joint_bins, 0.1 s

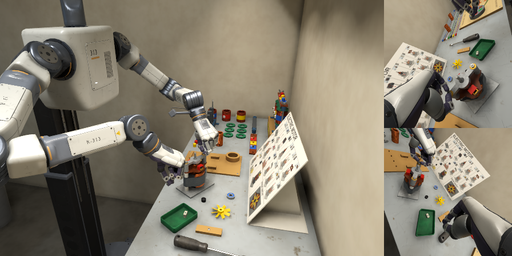R joints 34 64 -57 127 43 -57 32, 441 -202 178, -2 -1 -100, 86 50 -2, 0, tips 13 38 123, 19 48 125, 7 44 68, -10 41 61, -21 40 55. L joints 36 35 -58 110 40 -63 9, 493 65 136, 5 5 -100, -65 76 1, 0, tips 18 -36 106, 18 -57 108, 7 -43 69, -10 -40 61, -21 -40 55. Torso joints 904. Base. Camera 668 -846 644, -22 89 -39, 97 24 -1

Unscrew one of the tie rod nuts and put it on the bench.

128 128 128 128 128 128 128 0 128 128 128 128 128 128 128 128 128 128 128 128 128 128 128 121 117 131 130 100 104 163 0 128 128 128 128 128 128 128 128 128 128 128 128 128 128 128 128 128 128 128
